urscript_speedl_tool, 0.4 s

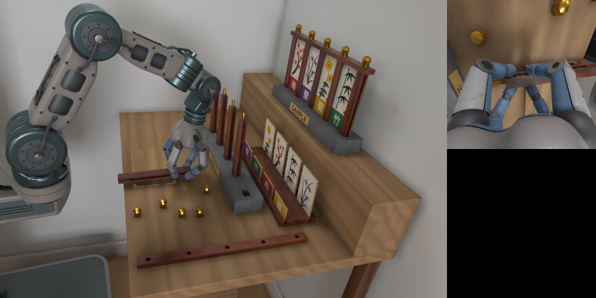R -73 559 821, -19 98 -5, -86 -14 49, 32, tips 0 -27 156, 27 0 156, 0 25 157, -25 0 156. Base. Camera 595, 5 50 86, 100 -9 0

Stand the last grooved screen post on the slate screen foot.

speedl(in_tool([0.017, -0.055, -0.117, 0.33, -0.38, 0.05]), a=5)
rq_move(227)
set_thumb([0.000, 0.000, 0.000])
set_index([0.000, 0.000, 0.000])
set_middle([0.000, 0.000, 0.000])
set_ring([0.000, 0.000, 0.000])
set_base([0.000, 0.000, 0.000])
